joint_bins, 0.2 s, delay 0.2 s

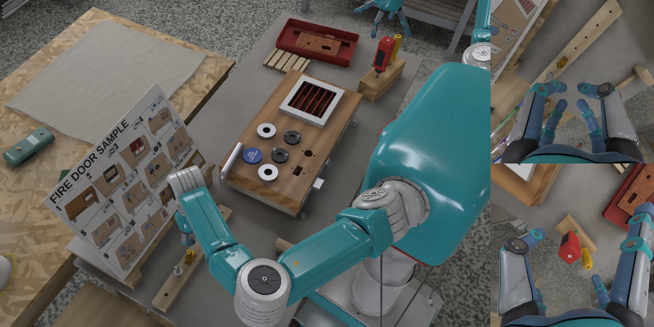R joints 81 95 -63 116 -71 95 -49, 373 -394 282, -1 1 -100, 0 -100 -1, 100, tips 0 -57 123, 96 0 109, 0 57 123, -90 0 114. L joints 55 95 -54 107 -81 85 -55, 396 475 181, -1 0 -100, 15 -99 0, 26, tips 0 20 123, 20 0 123, 0 -20 123, -19 0 123. Torso joints 443. Base. Camera -48 843 1229, 37 -47 -80, -79 -61 -1

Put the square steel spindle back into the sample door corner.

128 129 128 129 128 128 128 203 128 128 128 128 128 128 128 128 128 128 128 128 123 123 126 110 125 123 111 53 128 128 128 128 128 128 128 128 128 128 128 128 128 128 128 128
